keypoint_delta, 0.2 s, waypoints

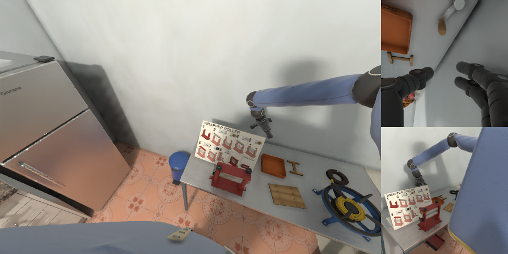R 572 689 642, 62 78 7, 1 -10 99, 38, tips 0 -31 176, 15 30 178, -15 30 178. Camera 877, 0 70 71, 100 0 0

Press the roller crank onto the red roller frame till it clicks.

R499586518498491464509503473t500500500i500500500m500500500
